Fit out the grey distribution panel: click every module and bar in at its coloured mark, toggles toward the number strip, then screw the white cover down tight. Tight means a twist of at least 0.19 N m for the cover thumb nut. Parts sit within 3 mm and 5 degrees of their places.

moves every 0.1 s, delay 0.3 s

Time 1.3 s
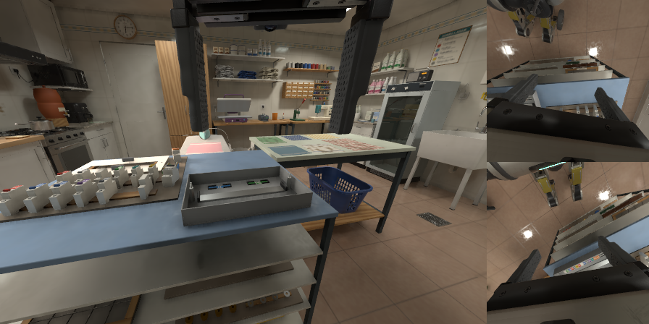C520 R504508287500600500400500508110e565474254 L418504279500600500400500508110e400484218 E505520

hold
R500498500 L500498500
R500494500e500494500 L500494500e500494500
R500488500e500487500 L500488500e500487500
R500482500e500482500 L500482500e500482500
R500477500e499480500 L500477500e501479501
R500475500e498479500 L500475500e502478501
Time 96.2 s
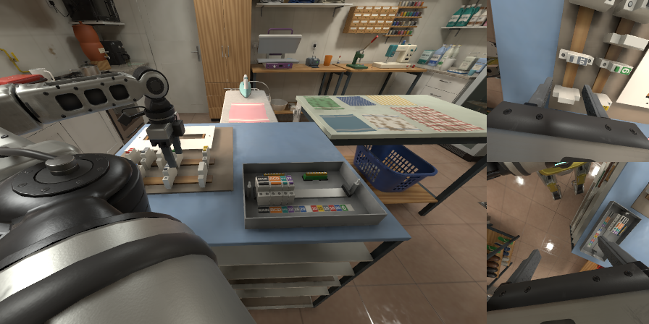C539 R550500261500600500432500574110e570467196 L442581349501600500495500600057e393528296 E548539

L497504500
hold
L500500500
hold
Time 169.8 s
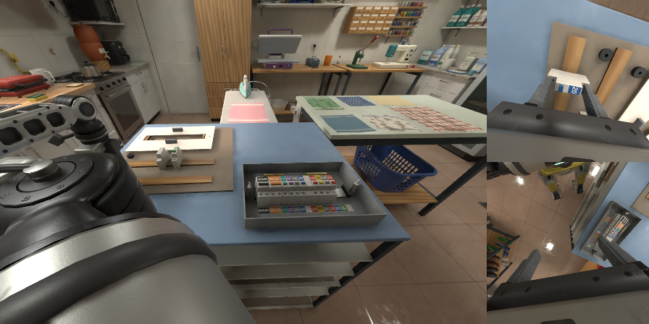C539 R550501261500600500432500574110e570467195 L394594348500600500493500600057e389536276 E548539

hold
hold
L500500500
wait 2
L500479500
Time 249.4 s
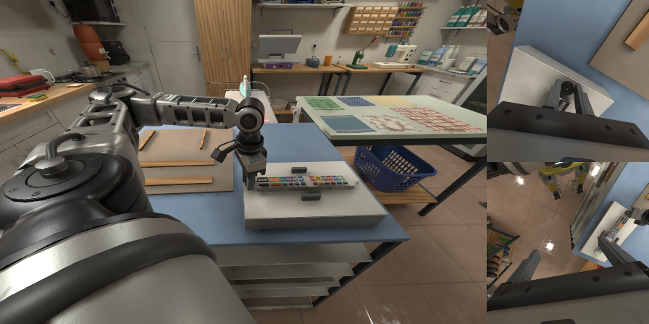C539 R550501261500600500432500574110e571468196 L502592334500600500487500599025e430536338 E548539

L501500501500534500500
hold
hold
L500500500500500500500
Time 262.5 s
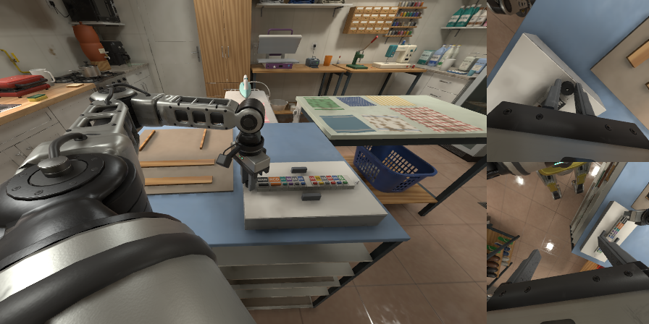C539 R550501261500600500432500574110e571468196 L502593334500600500456500590026e430536338 E548539

L500500501500512500500
hold
L500500500500501500504
L500500500500501500510
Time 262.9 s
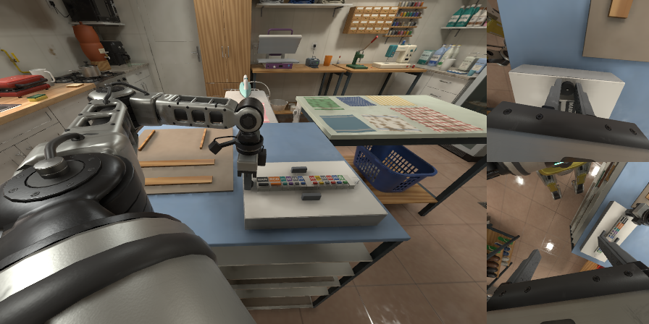C539 R550501261500600500432500574110e571468196 L502592335500600500512500599024e429536338 E548539

L500500500500501500503
hold
hold
L500498500
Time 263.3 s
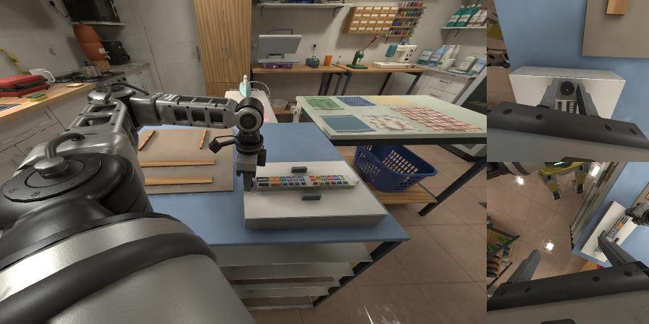C539 R550501261500600500432500574110e571468196 L502592335500600500513500599032e429536338 E548539

L500486500
L497474501500499500500
L481475505500492500500
L463483509500484500500
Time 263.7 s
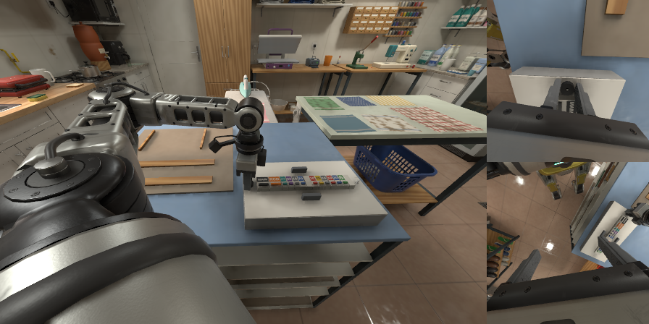C539 R550501261500600500432500574110e571468196 L502591335500600500513500599027e429535338 E548539

L454490511500481500500
L453493511500481501500
Re500501500 L453495511500481501500e464505466
L453496511500481500500
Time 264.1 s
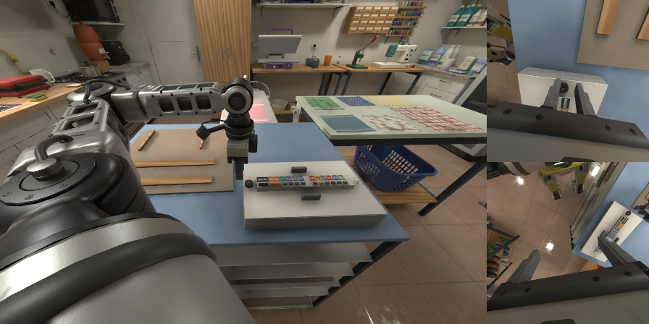C539 R550501261500600500432500574110e571468196 L490582337500600500497500600027e416534329 E548539

L453497512500482500500
L453497512500482501509
L453498512500481501500
L453499511500481500500e483504467
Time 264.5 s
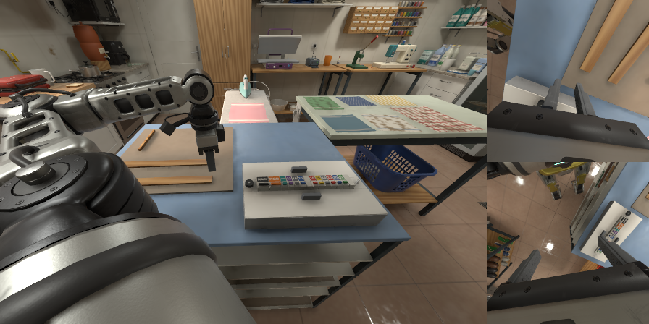C539 R550501261500600500432500574110e571468196 L469579342501600500468500595027e402536313 E548539

L452499511500481500500e487504471
L452500512500481501500e489495474
L453500512500481501500e491492477
L453500512501481500500
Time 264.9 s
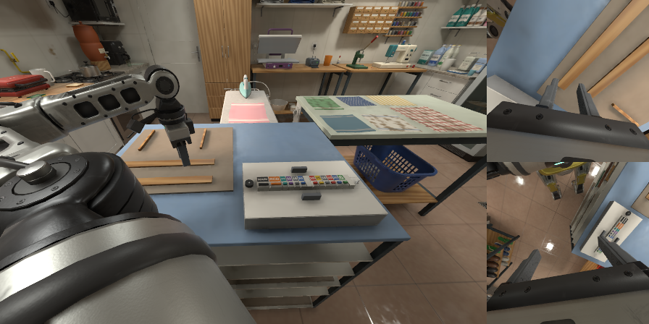C539 R550501261500600500432500574110e571468196 L448579347501600500442501582036e394537299 E548539

L453501511501481500500
L453502511500481501500
L453502512500481501500
L453503512500482500500e498502496
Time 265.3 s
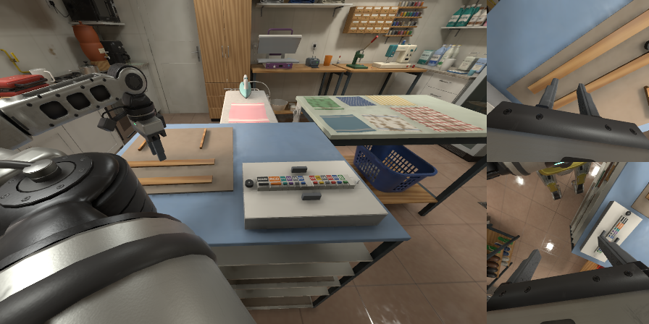C539 R550501261500600500432500574110e571468196 L427579352501600500421500561036e391535289 E548539

L453504511500482500500e500503499
L453505511500481501500e500501502
L453506512500481501500
L454508512500481501500
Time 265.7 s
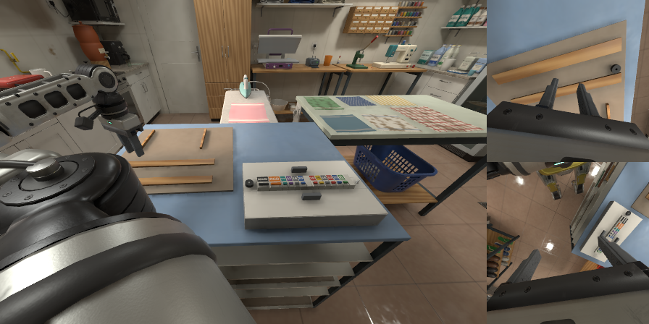C539 R550500261500600500432500574110e571468196 L406580357501600500407501536036e391535287 E548539

L456514511500481501500
L461520510501482501500
L477529507501489500500
L493535503
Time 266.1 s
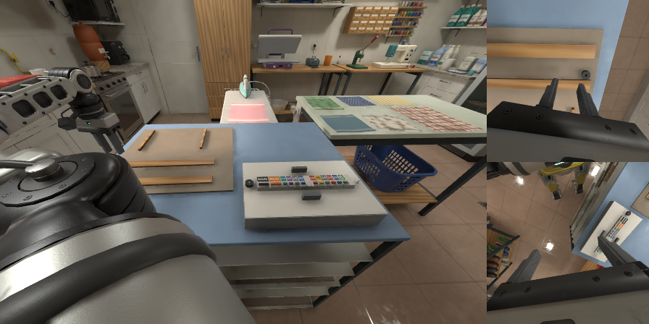C539 R550500261500600500432500574110e571468196 L382584362500600499400500504036e392534291 E548539

L501527501
L501514500500500501500
L501506500
hold
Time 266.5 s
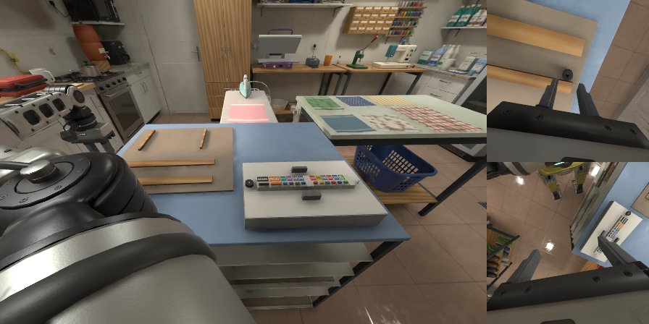C539 R550500261500600500432500574110e571468196 L376596364501600500400501494036e392538294 E548539

hold
hold
hold
L500509500
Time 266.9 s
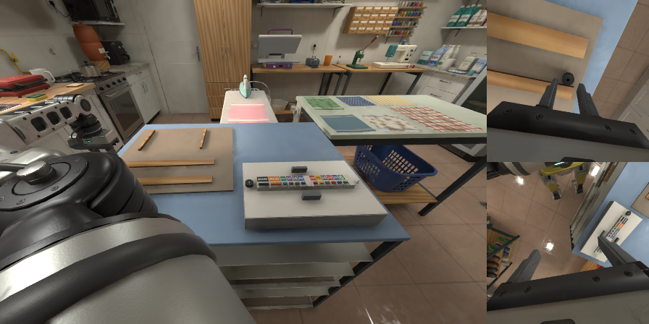C539 R550500261500600500432500574110e571468196 L377598364500600500400500493036e392538294 E548539

L500517501
L501515501
L501509500
L500504500
hold
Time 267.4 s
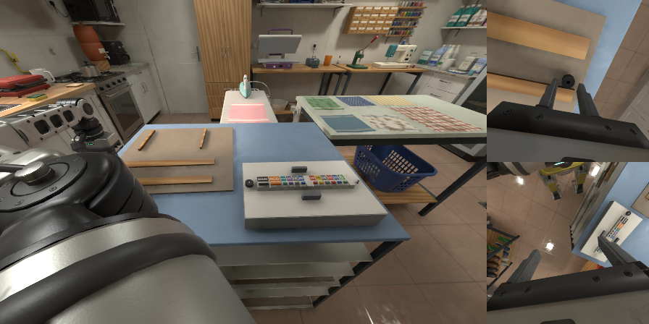C539 R550500261500600500432500574110e571468196 L377603364500600500400500494036e393540294 E548539

hold
L500500500500500500464
hold
hold
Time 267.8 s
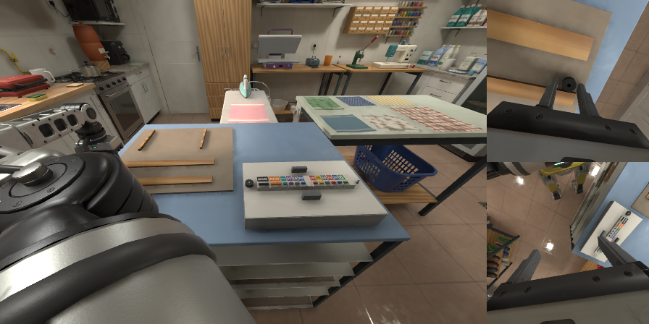C539 R550500261500600500432500574110e571468196 L377605364500600500400500494036e393540295 E548539

hold
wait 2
L500480500
L500459500
L500451499
